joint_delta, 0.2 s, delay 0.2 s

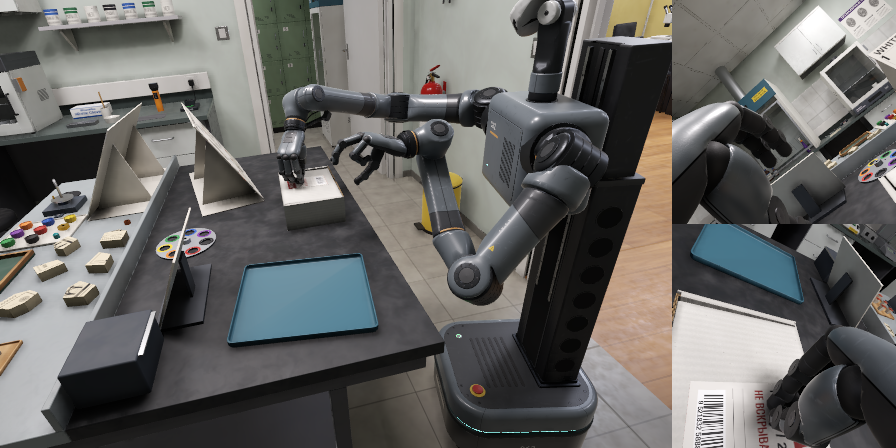R joints 75 48 -50 77 102 -75 -27, 660 -85 91, -6 2 -100, 34 94 0, 0, tips 16 40 123, 24 51 125, 6 50 123, -13 51 121. L joints 35 24 -48 132 -39 -101 54, 515 85 176, 73 21 -65, -63 -14 -76, 62, tips 16 -7 124, 27 -85 124, 6 -86 125, -13 -40 67. Torso joints 512. Base. Camera 498 936 500, 6 -87 -48, -100 -2 -8

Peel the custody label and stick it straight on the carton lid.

R441613513675522532555500t501501500i500500499m500501501r500501501 L502498500498500499499501t500500500i500500500m500500500r500500500
